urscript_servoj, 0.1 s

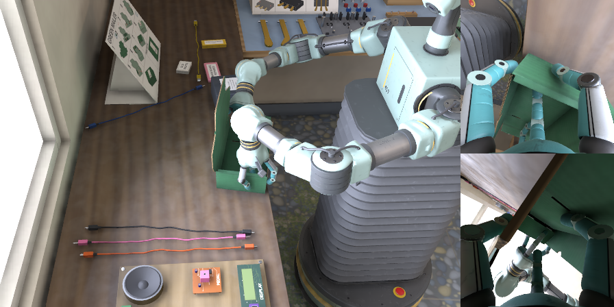R joints 51 39 -57 92 -94 56 22, 558 -57 853, 21 85 -49, -98 19 -9, 80, tips 0 -48 147, 42 24 147, -41 24 147. L joints 86 27 -93 85 -118 107 66, 515 129 844, -16 -3 -99, 73 67 -14, 50, tips 0 34 150, 37 -19 148, -20 -11 150. Torso joints 305. Base. Camera 691 1113 1892, -7 -72 -69, -100 7 3
servoj([0.8955, 0.6788, -0.9985, 1.6043, -1.6346, 0.9747, 0.3759]) # right
rq_move(111) # right
set_thumb([0.000, -0.048, 0.147]) # right
set_index([0.042, 0.024, 0.147]) # right
set_middle([-0.041, 0.024, 0.147]) # right
servoj([1.5069, 0.4704, -1.6292, 1.4827, -2.0634, 1.8642, 1.1532]) # left
rq_move(166) # left
set_thumb([0.000, 0.034, 0.150]) # left
set_index([0.037, -0.019, 0.148]) # left
set_middle([-0.020, -0.011, 0.150]) # left
set_torso([0.305])
set_base([0.000, 0.000, 0.0000])

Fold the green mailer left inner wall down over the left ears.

servoj([0.8681, 0.6723, -0.9948, 1.5930, -1.6290, 0.9546, 0.3535]) # right
rq_move(70) # right
set_thumb([0.000, -0.047, 0.147]) # right
set_index([0.076, 0.034, 0.142]) # right
set_middle([-0.042, 0.024, 0.147]) # right
servoj([1.5078, 0.4678, -1.6304, 1.4826, -2.0666, 1.8618, 1.1527]) # left
rq_move(197) # left
set_thumb([0.000, 0.022, 0.145]) # left
set_index([0.031, -0.019, 0.146]) # left
set_middle([-0.014, -0.008, 0.149]) # left
set_base([0.000, 0.000, 0.0004])
